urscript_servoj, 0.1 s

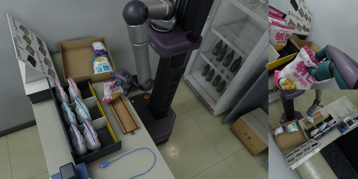R joints -34 69 18 107 104 -83 -1, 392 111 997, 20 -43 -88, 38 -79 47, 7, tips 16 35 124, 21 56 125, 4 58 125, -13 53 122, -28 55 110. Torso joints 918. Base. Camera 683 838 1896, -32 -55 -77, -90 42 8
servoj([-0.5863, 1.2015, 0.3203, 1.8607, 1.8187, -1.4502, -0.0179])
rq_move(237)
set_thumb([0.016, 0.035, 0.124])
set_index([0.021, 0.056, 0.125])
set_middle([0.004, 0.058, 0.125])
set_ring([-0.013, 0.053, 0.122])
set_little([-0.028, 0.055, 0.110])
set_torso([0.918])
set_base([0.000, 0.000, 0.0000])

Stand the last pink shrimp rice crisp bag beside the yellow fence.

servoj([-0.5712, 1.0459, 0.3304, 1.9978, 1.7565, -1.4432, -0.0729])
rq_move(255)
set_thumb([0.016, 0.040, 0.122])
set_index([0.021, 0.053, 0.124])
set_middle([0.004, 0.057, 0.125])
set_ring([-0.013, 0.052, 0.121])
set_little([-0.028, 0.055, 0.109])
